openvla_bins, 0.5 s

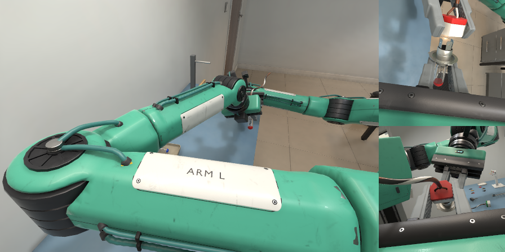R 222 -85 634, -21 33 -92, -98 -3 21, 31. L 211 -29 616, 55 30 78, 83 -7 -55, 20. Camera 1353, -1 -79 -62

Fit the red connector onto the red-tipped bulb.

126 133 127 127 127 129 0 128 129 128 128 128 128 1
